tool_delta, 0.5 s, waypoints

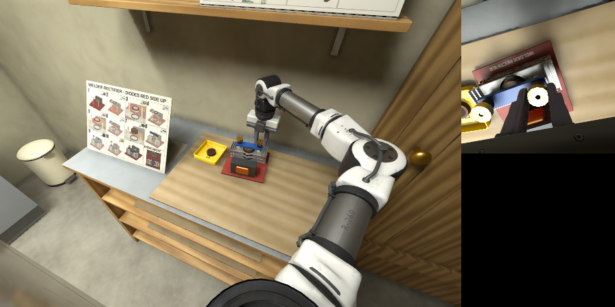R 117 501 582, 0 100 0, 91 0 -42, 25. Base. Head 23 44. Camera 1456, 0 70 72, 100 0 0

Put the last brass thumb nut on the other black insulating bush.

R500501501500500637475 B500500500 E500500
